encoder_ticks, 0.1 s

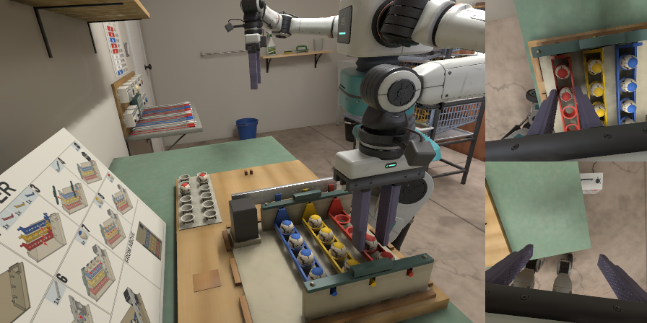R joints 95 28 -79 101 -83 102 -106, 430 -95 247, 0 0 -100, 0 -100 0, 128. L joints 109 128 -115 116 -105 86 -78, 180 561 61, 0 0 -100, 94 34 0, 34. Torso joints 386. Base. Camera 323 987 396, 15 -91 -39, -99 -13 -7
3129,2370,1151,3199,1105,3213,843,128,3289,3499,735,3368,856,3030,1157,34,386,0,0,2048

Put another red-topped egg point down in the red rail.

3129,2370,1151,3199,1105,3213,843,128,3289,3499,736,3369,856,3030,1157,40,386,0,0,2048
